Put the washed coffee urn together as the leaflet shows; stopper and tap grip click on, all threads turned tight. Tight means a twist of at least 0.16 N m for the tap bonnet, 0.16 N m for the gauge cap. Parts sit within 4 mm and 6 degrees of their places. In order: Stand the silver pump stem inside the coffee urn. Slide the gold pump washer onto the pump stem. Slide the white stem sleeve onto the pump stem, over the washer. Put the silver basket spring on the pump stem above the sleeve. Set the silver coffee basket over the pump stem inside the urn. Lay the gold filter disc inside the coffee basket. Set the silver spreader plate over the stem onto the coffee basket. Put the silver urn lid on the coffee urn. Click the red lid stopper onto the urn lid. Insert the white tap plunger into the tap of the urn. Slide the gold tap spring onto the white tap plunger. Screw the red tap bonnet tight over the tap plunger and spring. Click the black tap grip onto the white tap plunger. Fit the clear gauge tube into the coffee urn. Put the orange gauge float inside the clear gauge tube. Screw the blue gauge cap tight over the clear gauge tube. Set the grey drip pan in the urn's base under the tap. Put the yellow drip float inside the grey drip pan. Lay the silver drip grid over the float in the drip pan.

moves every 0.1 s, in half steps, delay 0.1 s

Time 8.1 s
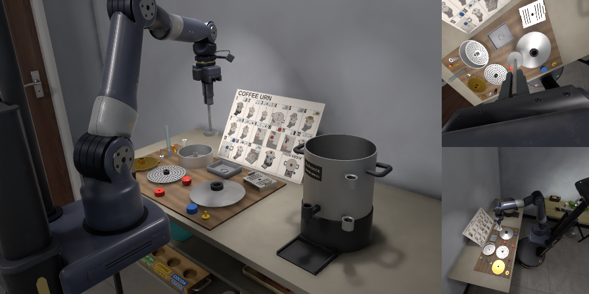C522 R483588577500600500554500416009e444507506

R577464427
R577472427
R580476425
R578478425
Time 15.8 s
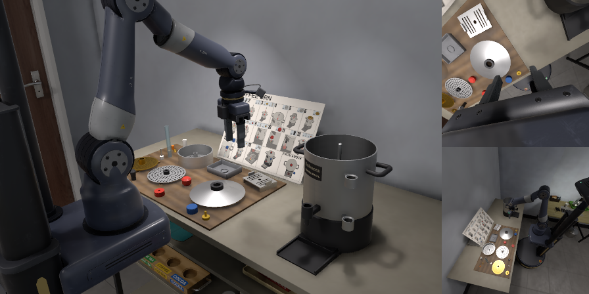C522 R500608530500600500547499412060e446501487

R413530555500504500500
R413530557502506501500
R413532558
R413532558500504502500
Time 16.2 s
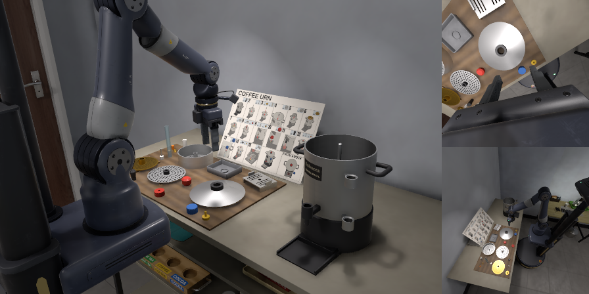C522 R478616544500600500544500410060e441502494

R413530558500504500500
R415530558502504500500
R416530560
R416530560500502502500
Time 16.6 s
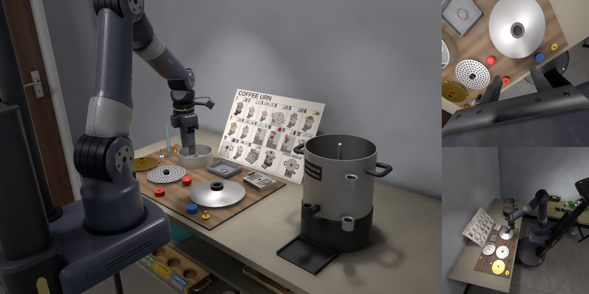C522 R459623557501600500541499409060e436504504

R415530558500504502500
R413532558
R413532558502504501500
R414530560
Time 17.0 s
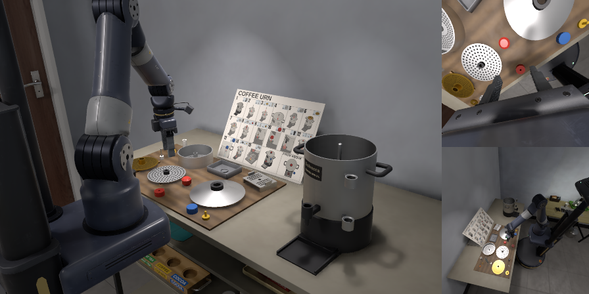C522 R440630570501600499539499408060e430509516

R416530560500504502500
R416530560
R415530558502504500500
R415530558502504500500
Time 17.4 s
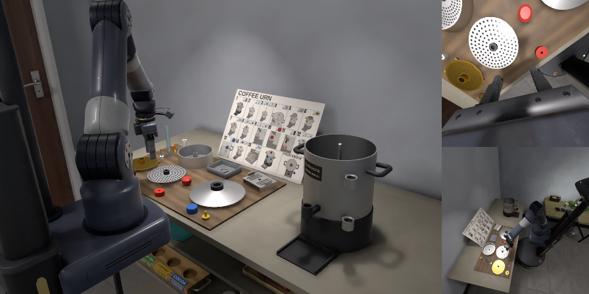C522 R424636582500600499537499407060e424515524

R413532558
R413532558500502502500
R413530558500504502500
R415530558502504501500
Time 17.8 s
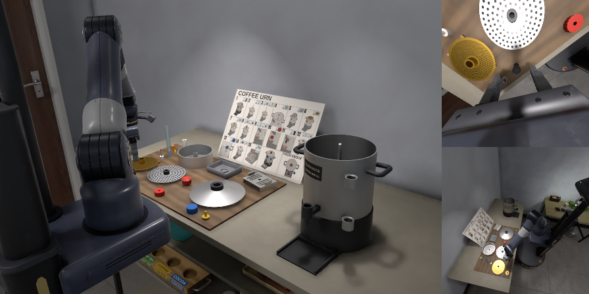C522 R405643595501600499535499406060e414525535

R419530555502504501500
R422534552
R433538545500504500500
R457540527
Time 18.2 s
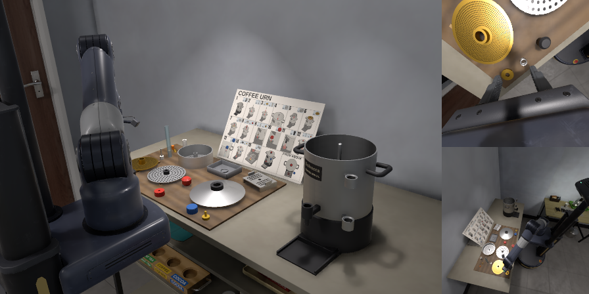C522 R385651609500600499532499405060e402542545

R482540511
R497524503
hold
hold
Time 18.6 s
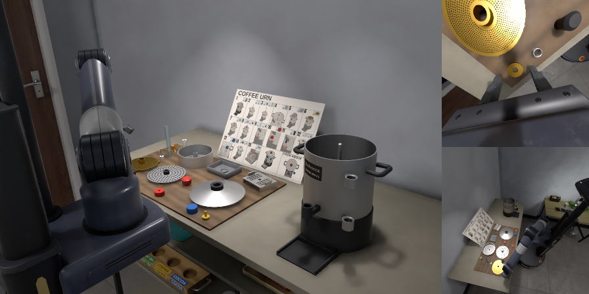C522 R380658612500600499531499405060e400548548

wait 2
R501498498
R503498495
hold
R503498497
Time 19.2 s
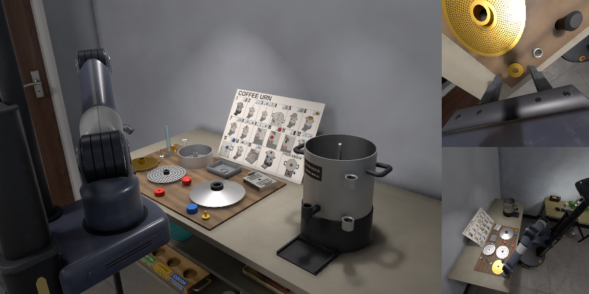C522 R381658611500600499531499405060e400547547

hold
hold
hold
R498514500502500501500
R498528500
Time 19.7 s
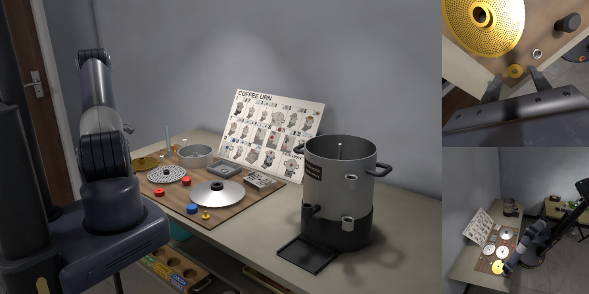C522 R381658611500600499531499405060e400547547

R498530499
R500520498
R500510498
hold
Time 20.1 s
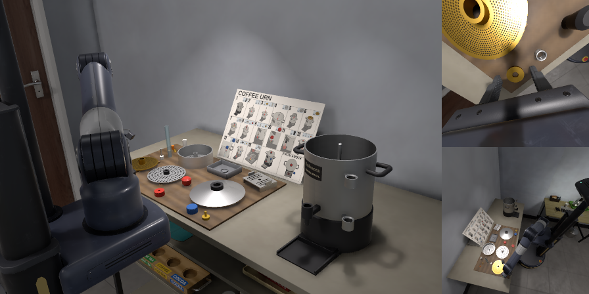C522 R381664611500600500531500405060e400551549

hold
R501498498500500500495
hold
hold
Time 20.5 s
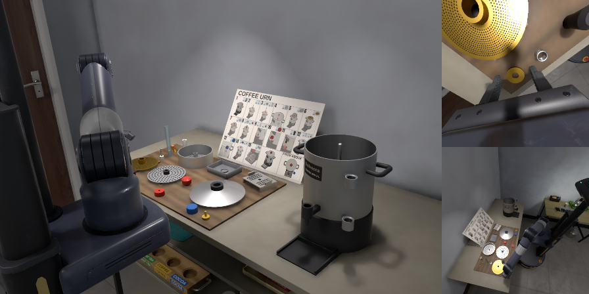C522 R381664611500600500531500405056e400551549

R502500500500500500495
hold
R500498498500500500495
R500498498
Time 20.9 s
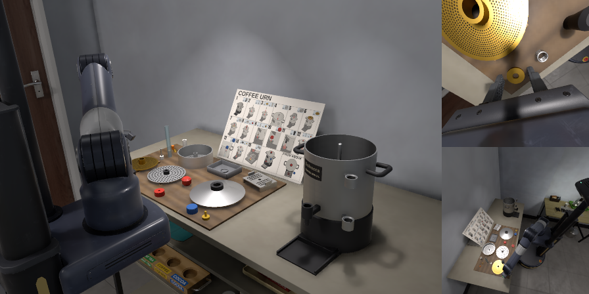C522 R381664611500600500531500405045e400551549

R500498498502500500495
hold
R501498498500500500495
hold
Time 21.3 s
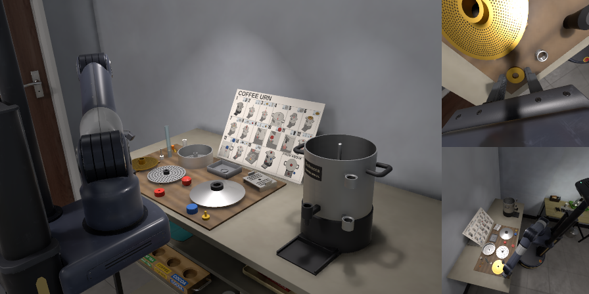C522 R381664611500600501531501405036e400551549

R501498498500500500495
hold
hold
R500498500500500500505
hold
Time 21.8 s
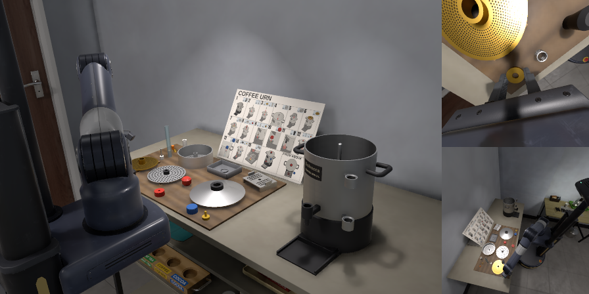C522 R381664611500600501531501405035e400551549

hold
hold
R501468498
R507436494
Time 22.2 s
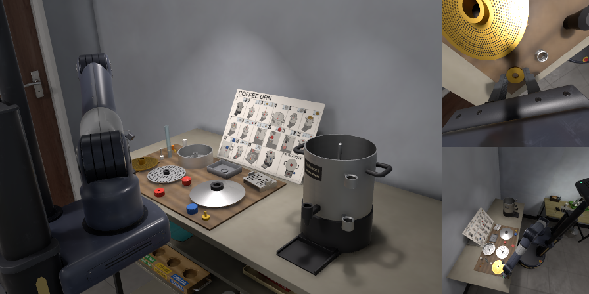C522 R381662611500600500531500405035e400549548

R528420481
R553426466
R575440455
R586458448
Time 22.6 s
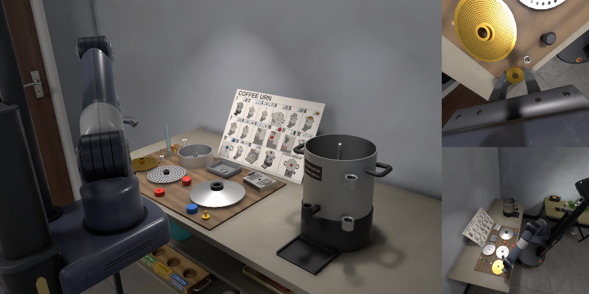C522 R389648607500600501531501405035e404538543

R589466445
R589466445
R591466444
R591466444
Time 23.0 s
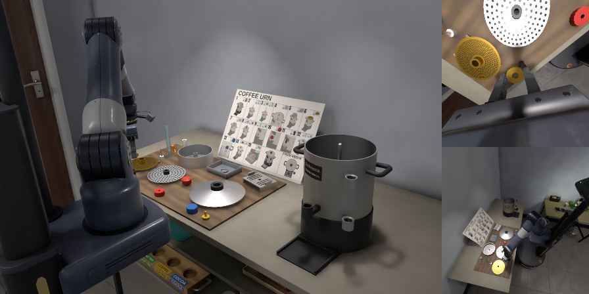C522 R411640594500600501531501405035e417522532

R589468445
R589466445
R589466445
R591466444
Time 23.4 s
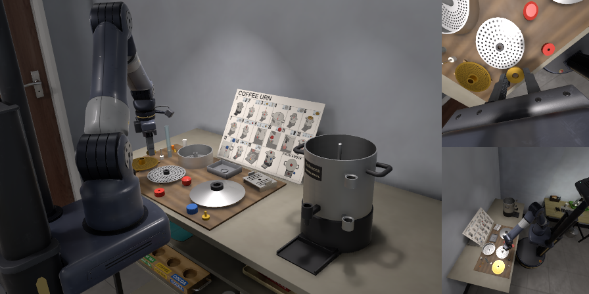C522 R428634583500600501531501405035e425515525

R591466443
R589466443
R589466445
R590466447
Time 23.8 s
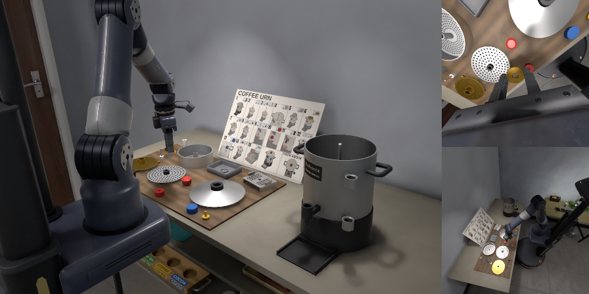C522 R450626570500600501531501405035e435507511

R591466444
R587468445
R591466444
R590468447498500500500
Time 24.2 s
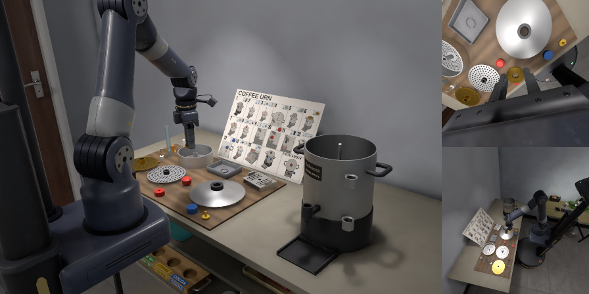C522 R469618558500600501531501405035e440504501

R592466446
R591466444
R587468445
R590468447
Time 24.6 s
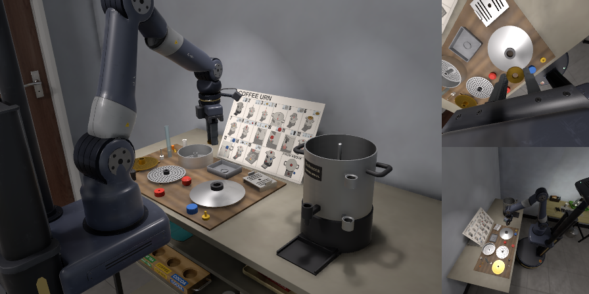C522 R489611547499600501531501405035e445503494

R592466446
R590468447
R588468447
R591468444
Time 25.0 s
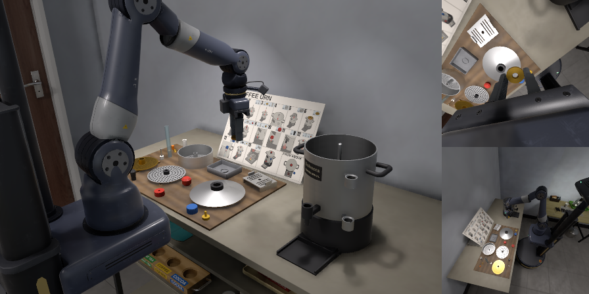C522 R509604535499600501531501405035e451503490

R589468445
R589466445
R589466445
R588468447
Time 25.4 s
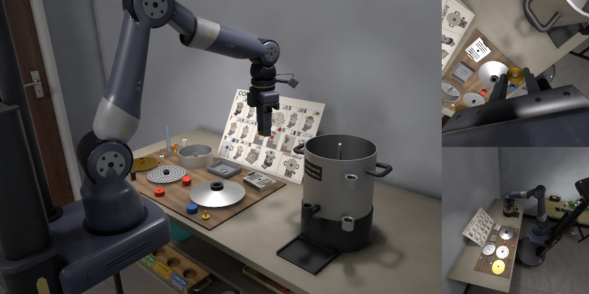C522 R526598524499600501531501405035e457505488

R588470447
R589468445
R587468445
R588468447
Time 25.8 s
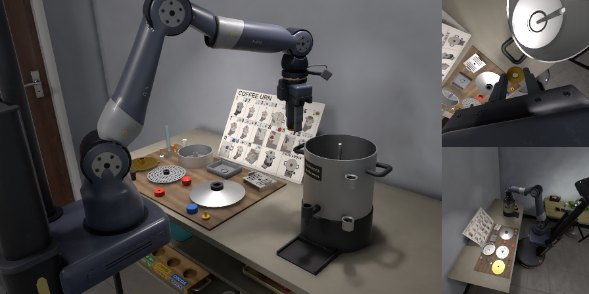C522 R546591513499600501531501405035e468509486

R590468447
R589470445
R582484449
R571500456
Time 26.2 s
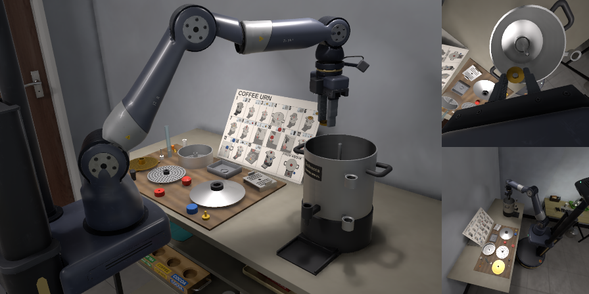C522 R565585501499600501531501405035e481518483

R545520472
R516532490
R501524498
hold
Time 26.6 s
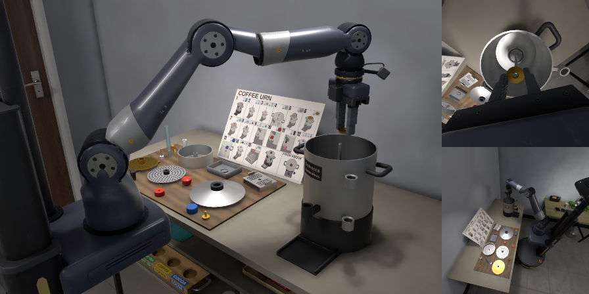C522 R574590496499600500531501405035e491527481

hold
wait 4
R496498501
hold
hold
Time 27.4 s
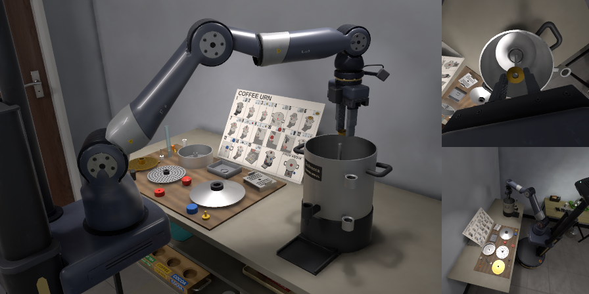C522 R573590496500600500531501405035e490526481

hold
R487516497
R480532495
R484530494
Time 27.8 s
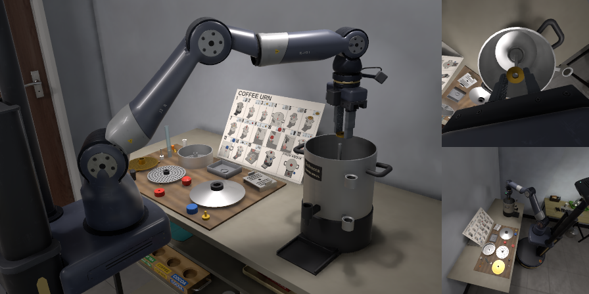C522 R572593496500600500531501405035e490525481

R491524496
R496528499
R498536499
R498546499
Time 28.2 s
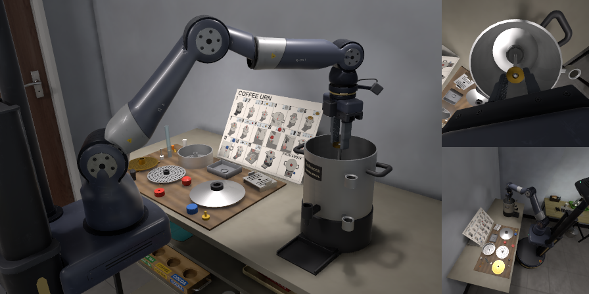C522 R570599496500600500531501405035e489524481

R498556499
R498558500
R498552500
R498538499
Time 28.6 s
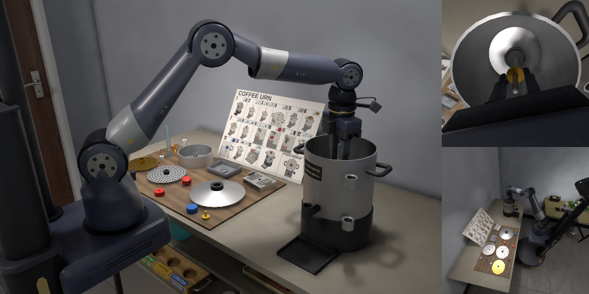C522 R570613496500600500531501405035e492528481

R498524499
R498512499
hold
hold
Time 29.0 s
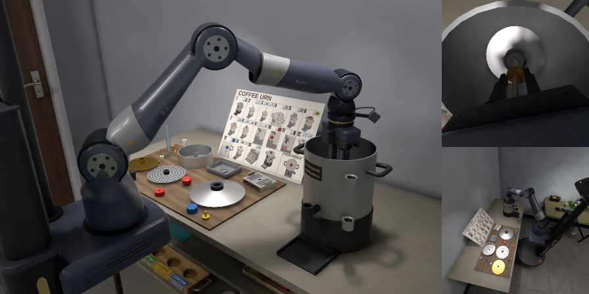C522 R570617496500600500531501405035e492529481

hold
R498496500500500500517
hold
hold
hold
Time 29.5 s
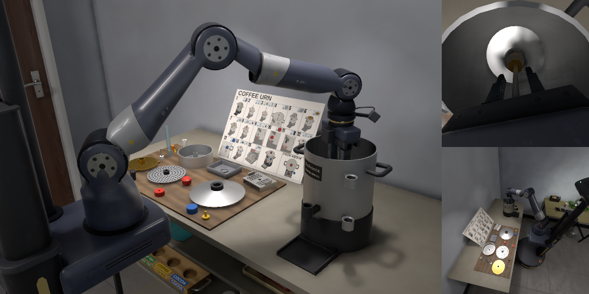C522 R570616496500600500531501405048e492528482

hold
hold
R500468498
R500434498
R498410499
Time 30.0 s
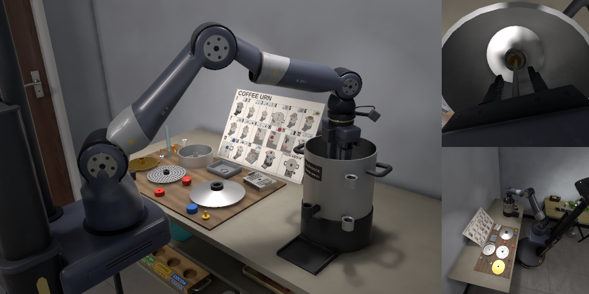C522 R570614496499600500531501405052e492528481

R498396500
R494394508500498500500
R484412518500496498495
R466454539501488498500
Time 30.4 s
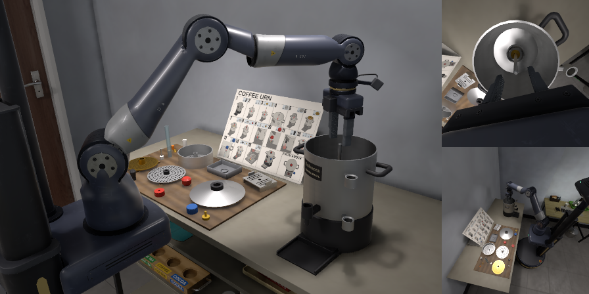C522 R570591497500600500532500405051e486522481

R451500561503478497496
R442526574503476495500
R436530582503476495500
R432530583503476497500
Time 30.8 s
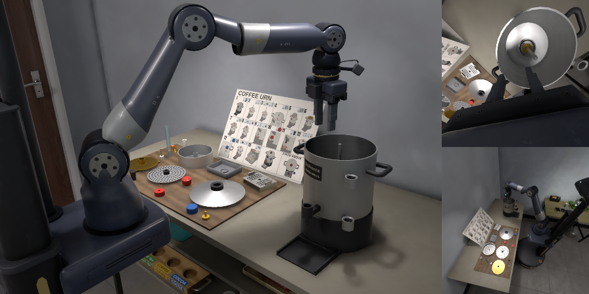C522 R559591511503600502546501411043e477515486

R435530580503478497500
R435530580505478495500
R436530582505478495500
R436528582503478497500
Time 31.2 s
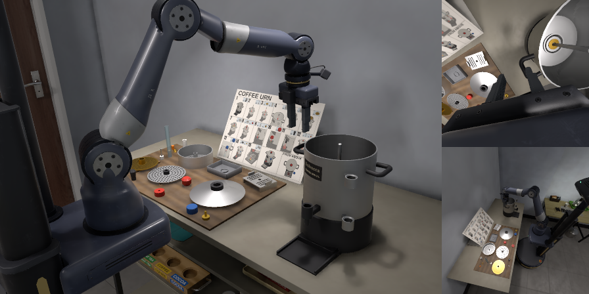C522 R547597526505600505559501419043e471512490

R436530582503476497500
R437528579505476497500
R434530582505478497500
R434530582505478497500
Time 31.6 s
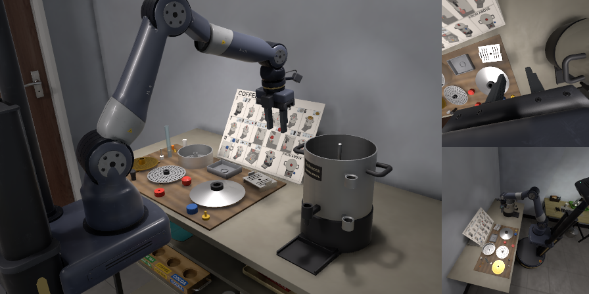C522 R531604547507599509573501432043e464511498

R435530580503478497500
R435530580503478497500
R436530582505476497500
R436530582505476497500
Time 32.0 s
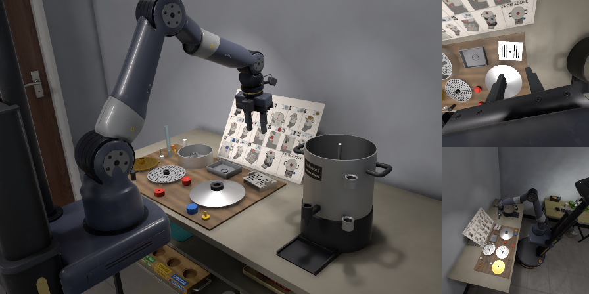C522 R517611565508599513584501445043e460513506

R434530582505476497500
R436528582506478499500
R437528579506478499500
R434530582506476499500
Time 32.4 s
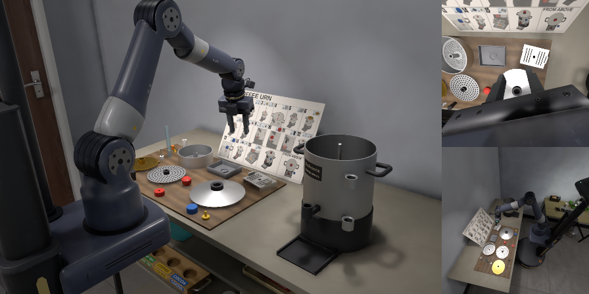C522 R505617581507598517591500459043e457515514

R433530580506478501500
R435528580506478501500
R435528580506478501500
R435530580506478501500
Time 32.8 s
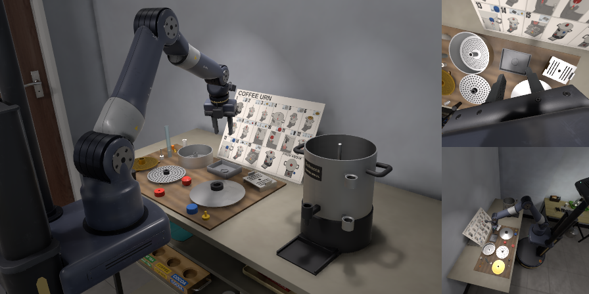C522 R489625602504597522597501477043e453523527

R434530582508476500500
R434530582508476500500
R434528582506476501500
R434530582506478499500
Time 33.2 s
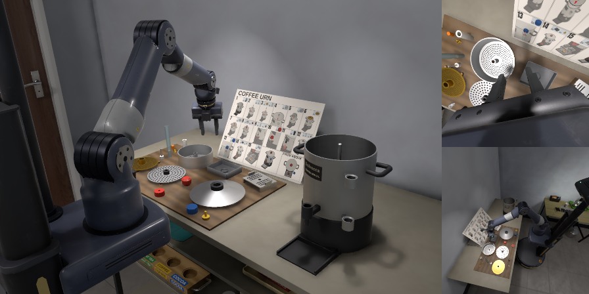C522 R476631618500596526600502493043e450530535

R433530580506478499500
R433528580506476501500
R435528580506476501500
R437528577508478500500
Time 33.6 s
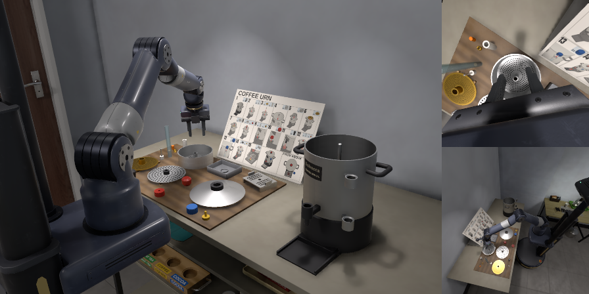C522 R460639638495595530599501513043e443547549

R441526570506480501500
R454518555504484501500
R466514539504490499500
R484504520504494499500
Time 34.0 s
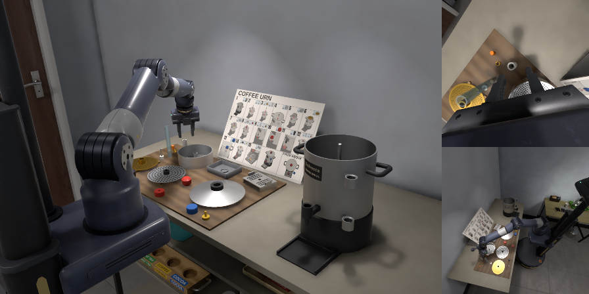C522 R449644652491594532597501525043e440559555

R495500505
hold
hold
hold
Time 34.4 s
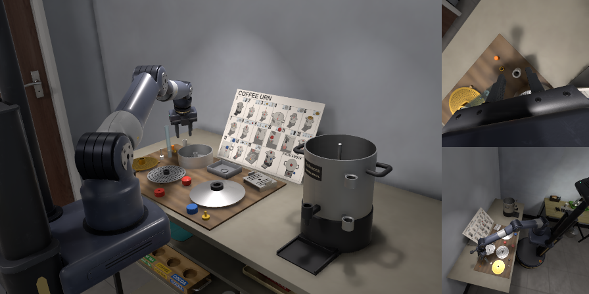C522 R447645654491594533596500528043e439563556

hold
hold
R503496497
hold
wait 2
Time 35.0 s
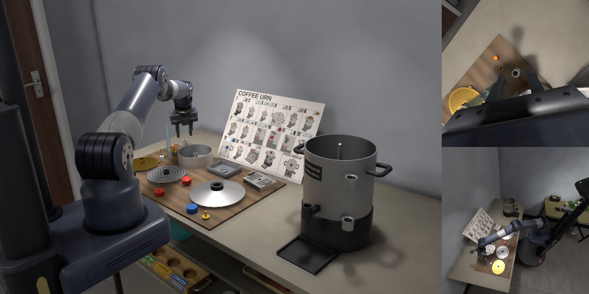C522 R447645654491594533596500528043e439563556

R497520497
R495540497
R497542497
R500528498
R501512498
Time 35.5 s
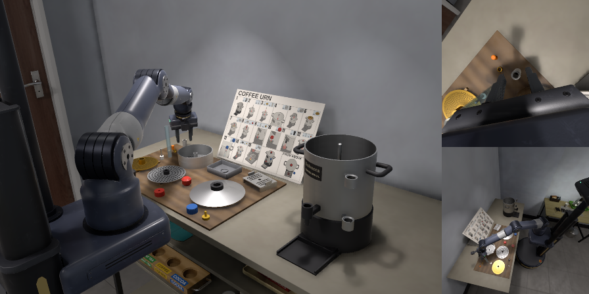C522 R447652654491594533596500528043e439567557

hold
hold
R500498498500502500495
hold
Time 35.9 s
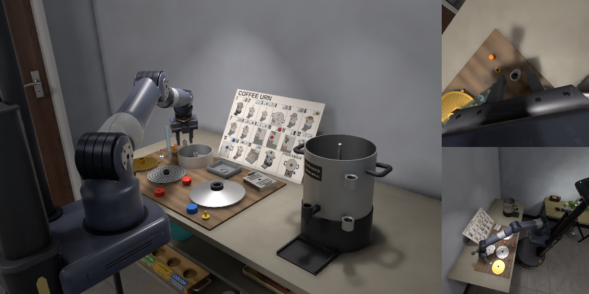C522 R447653654491594533596500528043e439568557

hold
R499498496500500500495
hold
R501496498500500500495
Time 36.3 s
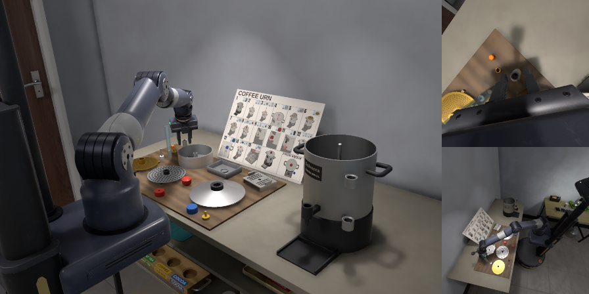C522 R447654654491594533596500527033e439568557

hold
R501498498500500502495
hold
R500498498502500500495
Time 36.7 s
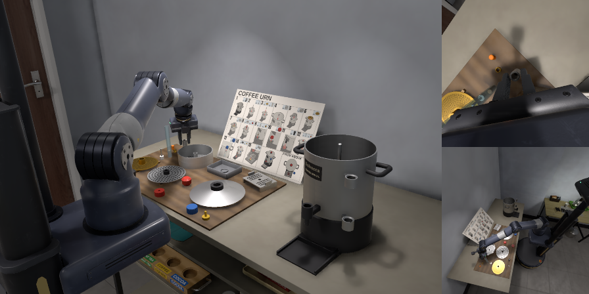C522 R447653654490594533596500527023e439568557

hold
R499498496500500500495
hold
hold
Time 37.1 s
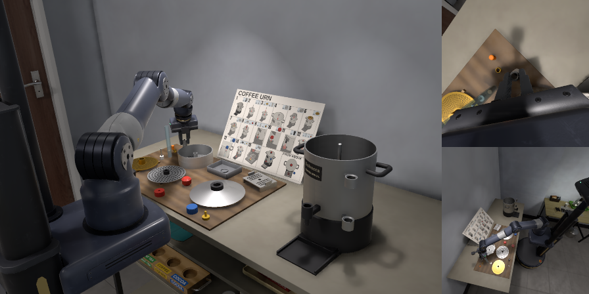C522 R447653654491594533596500527018e439567557

R500498498500500500505
hold
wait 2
R500464498
R501430498
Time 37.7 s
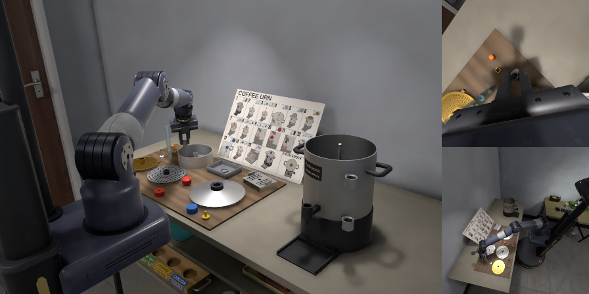C522 R447653654491594533596500527018e439566557

R503402495
R509398485
R525402467500502500500
R542416444
